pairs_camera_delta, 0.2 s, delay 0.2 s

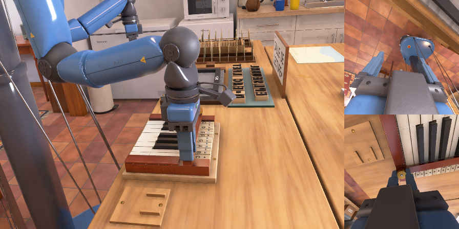R 34 78 628, 9 90 43, 22 -44 87, 24. L -161 -264 1244, 9 90 43, 17 41 -90, 94. Base. Camera 1294, -9 -90 -43

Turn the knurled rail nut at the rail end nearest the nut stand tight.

R: position x=+0 y=-1 z=+0 rotation rx=+0.0 ry=+0.7 rz=+0.3 grip=+15 | L: position x=+0 y=+0 z=+0 | base forward=+0 left=+0 turn_left=+0.0
